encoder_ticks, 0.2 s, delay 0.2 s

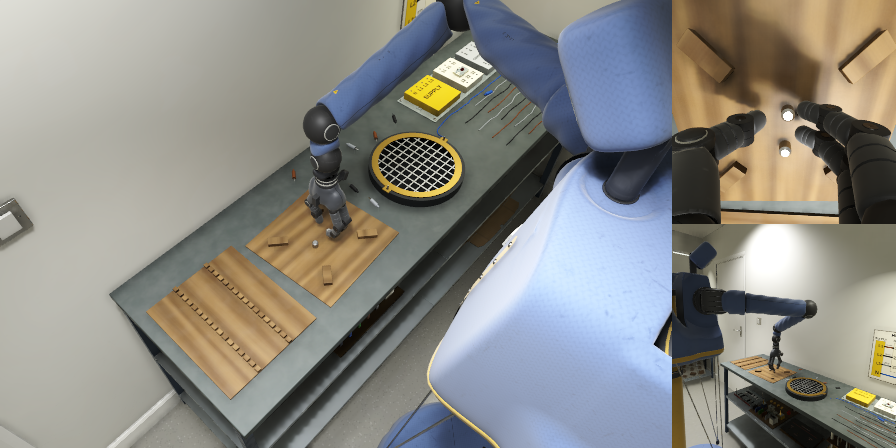R joints 90 33 -116 110 -66 -9 -13, 662 -135 50, 0 0 -100, -100 3 0, 33, tips 0 -31 177, 15 23 178, -15 24 178. Torso joints 802. Camera 45 555 1233, 40 -47 -79, -76 -65 0
3069,2418,734,3295,1300,1948,1901,33,0,-31,177,15,23,178,-15,24,178,802

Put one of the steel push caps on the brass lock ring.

3069,2418,734,3295,1300,1948,1901,26,0,-25,177,15,24,178,-15,23,178,802
